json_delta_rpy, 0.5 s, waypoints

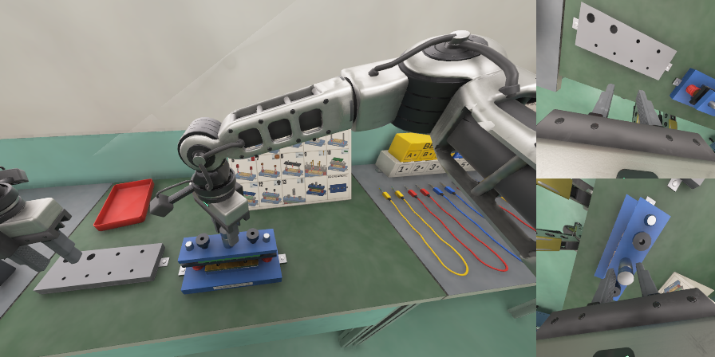R 366 55 145, 0 0 -100, 76 65 0, 36. L 331 353 157, 0 0 -100, 19 -98 0, 39. Base. Camera 125 -9 478, 78 -8 -62, -10 -99 0

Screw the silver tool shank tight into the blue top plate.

{"right": {"position": {"x": -1.0, "y": -4.1, "z": 38.2}, "rotation": {"roll": 0.0, "pitch": 0.1, "yaw": 1.1}}, "left": {"position": {"x": 0.0, "y": 0.0, "z": -0.1}}, "base": {"forward": -0.2, "left": 0.0, "turn_left": 0.0}}
